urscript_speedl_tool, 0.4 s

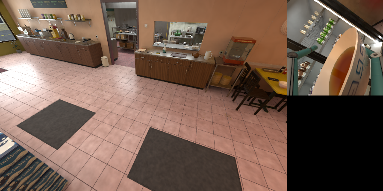R -460 818 -570, -74 6 -67, 4 100 4, 139, tips 0 -76 199, 66 38 199, -66 38 199. Base. Head -143 38. Camera 982, 0 61 79, 100 -1 0

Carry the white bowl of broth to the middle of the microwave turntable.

speedl(in_tool([-0.002, 0.000, 0.000, 0.00, 0.00, 0.00]), a=5)
rq_move(73)
set_thumb([0.000, 0.000, 0.000])
set_index([0.000, 0.000, 0.000])
set_middle([-0.002, -0.001, -0.001])
set_base([-0.021, -0.002, 0.003])
set_head([0.00, 0.00])
